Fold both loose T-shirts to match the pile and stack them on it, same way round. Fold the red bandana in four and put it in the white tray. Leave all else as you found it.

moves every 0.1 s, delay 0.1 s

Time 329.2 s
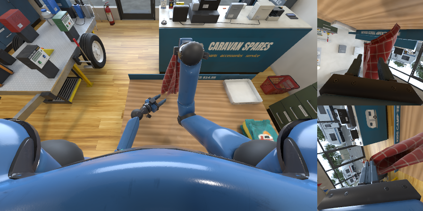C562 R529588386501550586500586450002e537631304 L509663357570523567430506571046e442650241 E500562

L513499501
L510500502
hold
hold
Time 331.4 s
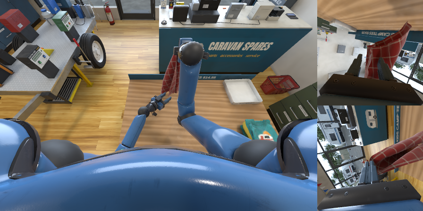C562 R529588386501550586500586450002e537631303 L519665363570524567430508571046e445650251 E500562

L505502507
L503501503
hold
hold
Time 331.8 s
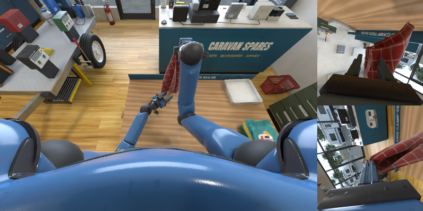C562 R529588386501550586500586450002e537631303 L521666366570524567430508571046e446650253 E500562

L500499500500500500489
hold
hold
hold
hold
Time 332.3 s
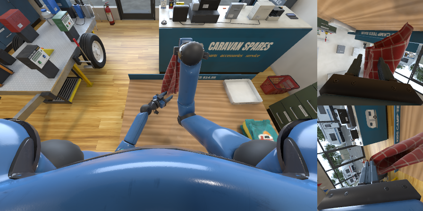C562 R529588386501550586500586450002e537631303 L521666366570524567430508571046e447650253 E500562

hold
L499500500500500500488
hold
hold
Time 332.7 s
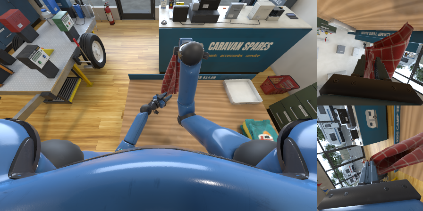C562 R529588386501550586500586450002e537631303 L521666366570524567430508571023e447650253 E500562

L500500499500500500488
hold
hold
L501499500500500500489
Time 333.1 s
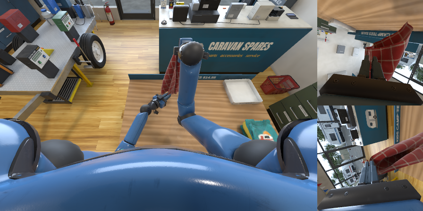C562 R529588386501550586500586450002e537631303 L520666366570524567430508571011e446650253 E500562

hold
hold
hold
hold
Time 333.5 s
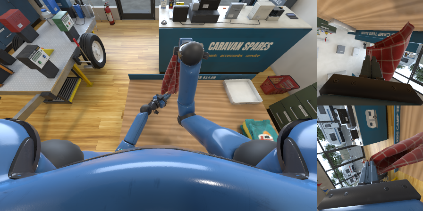C562 R529588386501550586500586450002e537631303 L521666366570524567430508571006e447650253 E500562

hold
hold
hold
hold
